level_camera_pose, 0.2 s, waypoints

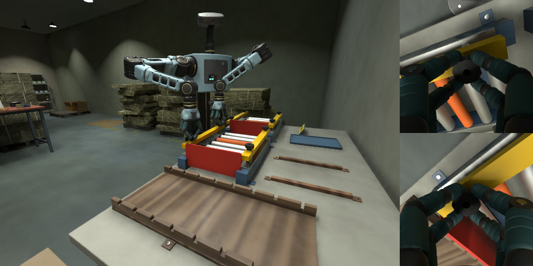R -47 254 816, 0 100 0, 92 0 39, 8, tips 20 -11 129, 19 13 129, -19 11 129, -19 -12 129. L 112 255 1089, -1 100 1, 78 0 63, 9, tips 19 12 129, 19 -13 130, -19 -10 129, -19 13 129. Base. Camera 379, -1 28 96, 100 3 0
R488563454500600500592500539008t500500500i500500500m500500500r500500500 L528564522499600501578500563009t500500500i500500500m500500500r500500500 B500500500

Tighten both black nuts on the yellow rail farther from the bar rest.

R488564454500600500600500493000t499504499i500488495m500490495r500510496 L528564522500600500598500521000t499495498i500512495m500509497r500489495
